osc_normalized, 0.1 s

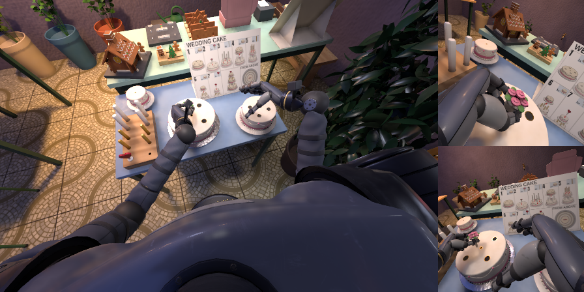R 456 -219 272, 20 76 -62, 98 -16 12, 96, tips 15 -12 123, 21 106 124, 4 106 125, -13 107 122, -28 104 102. L 593 -9 156, 64 -55 -53, -65 -76 -1, 11, tips 15 -28 124, 15 -65 125, 6 -43 72, -10 -41 64, -21 -40 58. Base. Head -16 64. Camera 109 -17 694, 42 -12 -90, -28 -96 0

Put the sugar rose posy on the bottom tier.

[0.000, 0.000, 0.000, 0.000, 0.000, 0.000, -1.00, 0.000, 0.000, 0.000, 0.000, 0.000, 0.000, 0.000, 0.000, 0.000, 0.000, 0.000, 0.000, 0.000, 0.000, 0.000, 0.001, -0.001, -0.007, -0.022, -0.038, 0.000, 0.80, 0.000, 0.000, 0.000, 0.000, 0.000, 0.000, 0.000, 0.000, 0.000, 0.000, 0.000, 0.000, 0.000, 0.000, 0.000, 0.000, 0.000, 0.000, 0.000, 0.000]
